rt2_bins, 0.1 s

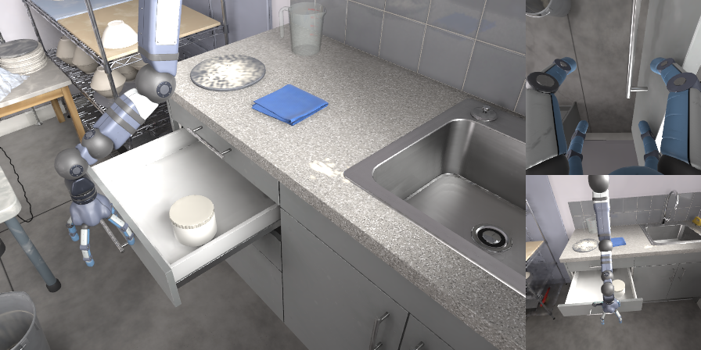R -305 -101 706, 0 0 -100, 89 -45 0, 139, tips 0 -77 147, 77 0 147, 0 77 147, -77 0 147. Base. Camera -130 -999 1555, 23 74 -64, 94 -34 -5

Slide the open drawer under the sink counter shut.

0 138 131 128 128 128 128 20 128 128 128 128 128 128 128 128 128 128 128 128 128 128 128
